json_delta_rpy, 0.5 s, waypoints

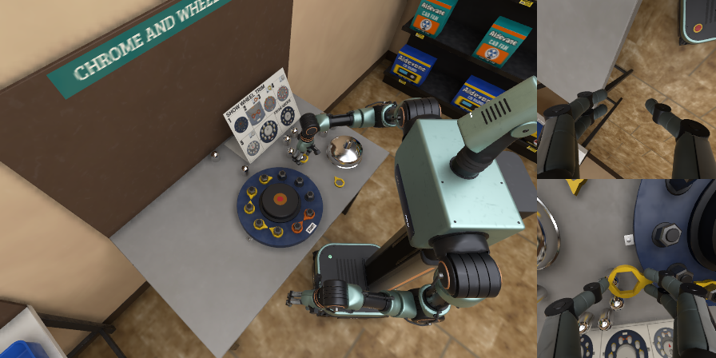R 370 -403 120, 0 0 -100, 72 69 0, 47, tips 0 -32 145, 12 32 147, -12 32 147. L 413 250 162, 35 0 -94, -91 25 -33, 52, tips 0 35 146, 12 -34 146, -12 -34 146. Base. Camera 525 396 1292, 1 -50 -87, -100 -2 0

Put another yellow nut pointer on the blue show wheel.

{"right": {"position": {"x": 9.4, "y": 66.8, "z": -0.8}, "rotation": {"roll": -0.2, "pitch": 0.0, "yaw": 53.6}, "grip": 0.26, "thumb": {"thumb_x": 0.0, "thumb_y": 11.0, "thumb_z": -2.1}, "index": {"index_x": 0.0, "index_y": -8.4, "index_z": -1.3}, "middle": {"middle_x": 0.0, "middle_y": -8.8, "middle_z": -1.4}}, "left": {"position": {"x": 0.0, "y": 0.0, "z": -0.1}, "grip": 0.42, "thumb": {"thumb_x": 0.0, "thumb_y": -0.6, "thumb_z": 0.1}, "index": {"index_x": 0.0, "index_y": -0.3, "index_z": 0.0}, "middle": {"middle_x": 0.0, "middle_y": 0.1, "middle_z": 0.1}}}
